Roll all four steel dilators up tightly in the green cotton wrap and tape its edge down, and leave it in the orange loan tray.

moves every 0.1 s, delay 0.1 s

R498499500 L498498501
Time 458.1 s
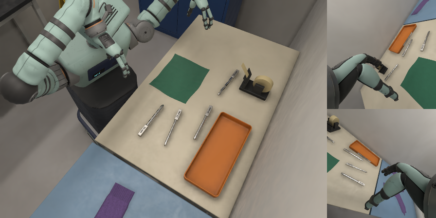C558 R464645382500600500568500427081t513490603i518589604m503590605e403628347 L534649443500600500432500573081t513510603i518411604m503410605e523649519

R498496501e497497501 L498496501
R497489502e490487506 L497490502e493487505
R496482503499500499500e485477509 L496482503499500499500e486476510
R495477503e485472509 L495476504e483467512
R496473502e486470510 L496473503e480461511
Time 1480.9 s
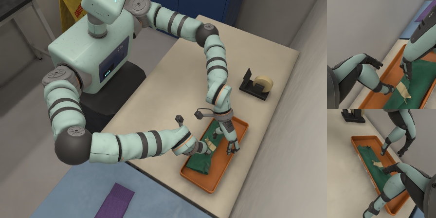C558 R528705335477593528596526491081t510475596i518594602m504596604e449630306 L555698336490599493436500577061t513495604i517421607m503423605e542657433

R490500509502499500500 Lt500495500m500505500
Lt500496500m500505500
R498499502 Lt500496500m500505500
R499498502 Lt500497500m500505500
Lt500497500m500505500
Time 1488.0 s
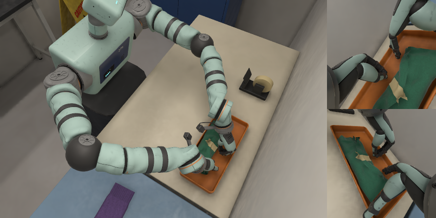C558 R535712322478594528596526488081t510475596i518594602m504596604e452639305 L557711335487599507435486574000t513463604i517454605m503458605e537662424

R493497505 L502502500502500501500
R494496505 L502502500
R495494505 L500503501501500501500
R495494505e502496502 L499504502
R495494504 L500505502
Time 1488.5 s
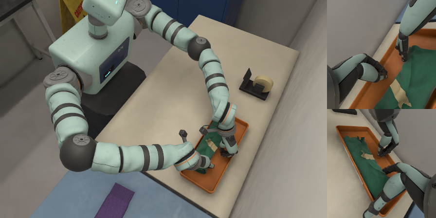C558 R531711324478594528596526488081t510475596i518595602m504596604e450637304 L558713334484598510435482574000t513463604i518454605m503458605e534663420

R495495504 L499504503
R495496504 L495502504
R495496505 L494499505
R494496505 L494498505
R494497505 L495498505
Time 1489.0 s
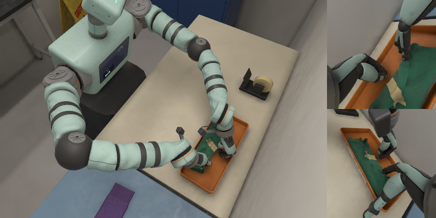C558 R529709326478594528596526488081t510475596i518594602m504597604e448634304 L557715335484598510435482574000t513463604i518454605m503458605e535664421

R494498505 L495497505
R495498504 L495496504
L497495504
L497495504t500495499m501505500
L496496503t501486497i499506498m501507499
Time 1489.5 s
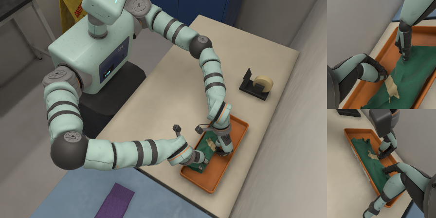C558 R527709327478594528596526488081t510475596i518594602m504597604e446633304 L555714336484598510435482574000t513463604i518454605m503458605e537664424

L496496503t502479493i499511496m501509497
L497496504t503477491i499512495m501509496
L496497504
L496497504i499513494m501507496
L497497504
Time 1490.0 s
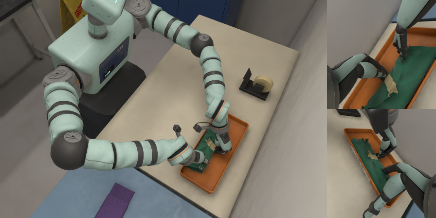C558 R527709327478594528596526488081t510475596i518594602m504597604e446633304 L553714337484598510435482574000t512458604i518454606m503464605e538663425

Lt503482492
hold
hold
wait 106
L499497502499499500500
L499495503498499501500
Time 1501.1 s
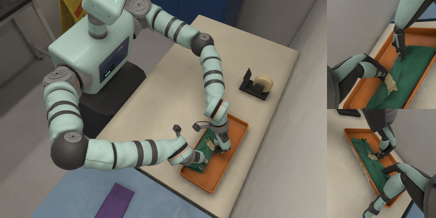C558 R527709327478594528596526488081t510475596i518594602m504597604e446633304 L552713338484598510435482574000t512456603i519454606m503464605e538663426

L498495504498500502500
L498495505498500502500
L496496506498499502500
L492497508499499502500
L492498509499500502500
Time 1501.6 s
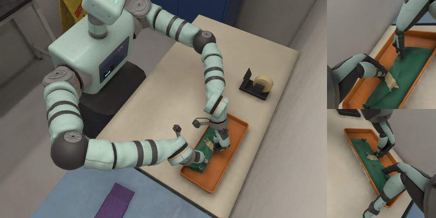C558 R527709327478594528596526488081t510475596i518594602m504597604e446633304 L550712340481598506434482573000t512456603i519454606m503464605e541662430

L492499509498500502500e505499508
L493500508
L495501505499500501500
L498503503
L499504502500500501500
